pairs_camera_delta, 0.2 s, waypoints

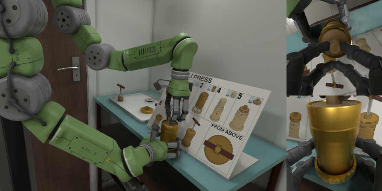R 92 172 751, 53 -5 84, 83 21 -52, 52, tips 18 -32 146, 18 35 146, -18 42 146, -18 -39 146. L 116 84 726, -5 95 29, -21 -30 93, 12, tips 19 15 146, 18 -13 147, -18 -4 146, -18 7 146. Base. Camera 411, 5 -95 -29

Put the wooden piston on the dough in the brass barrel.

R: position x=+0 y=+0 z=+0 rotation rx=+0.2 ry=+0.0 rz=+0.0 grip=-14 thumb thumb_x=+0 thumb_y=+32 thumb_z=-11 index index_x=-2 index_y=-48 index_z=-21 middle middle_x=-1 middle_y=-50 middle_z=-19 ring ring_x=-2 ring_y=+47 ring_z=-18 | L: position x=+0 y=+4 z=+1 rotation rx=+0.2 ry=+0.2 rz=+0.0 grip=-12 thumb thumb_x=+0 thumb_y=-12 thumb_z=-5 index index_x=+0 index_y=+16 index_z=-7 middle middle_x=+0 middle_y=+16 middle_z=-8 ring ring_x=+0 ring_y=-15 ring_z=-7 | base forward=+0 left=+0 turn_left=-0.1
